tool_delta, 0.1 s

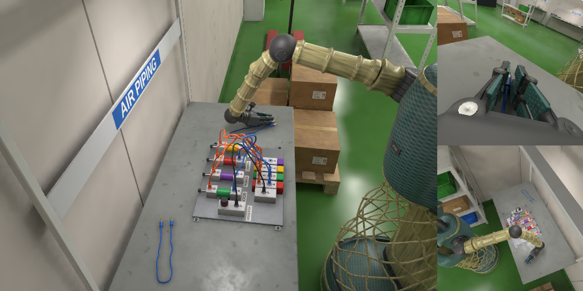R 234 1058 1477, 88 37 31, 33 0 -94, 13. Base. Camera 1078, -3 64 77, 100 4 0

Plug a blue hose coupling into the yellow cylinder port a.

R500500500500500500487
